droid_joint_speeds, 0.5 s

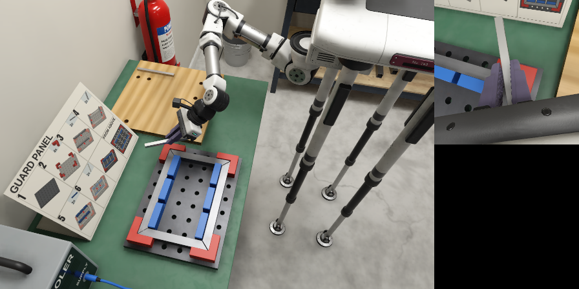R joints 14 108 -90 127 -124 76 91, 618 381 124, 62 38 -68, 52 -85 0, 12. Torso joints 622. Base. Camera 280 952 999, 16 -55 -82, -96 -29 0

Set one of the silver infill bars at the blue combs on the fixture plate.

[-0.83, 0.04, -0.14, -0.39, 0.23, 0.75, 0.79, 1.00, 0.003, 0.000, 0.000, 0.000]
